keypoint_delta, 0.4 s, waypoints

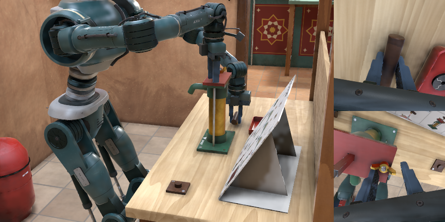R 142 409 1333, 0 100 -1, 20 -1 -98, 40. L 257 662 1560, 1 100 0, 95 0 -30, 22. Base. Camera 681, -1 37 93, 100 3 0

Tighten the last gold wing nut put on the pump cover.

R506503507495499505505500498 L501501501488500503510499496 B500500500
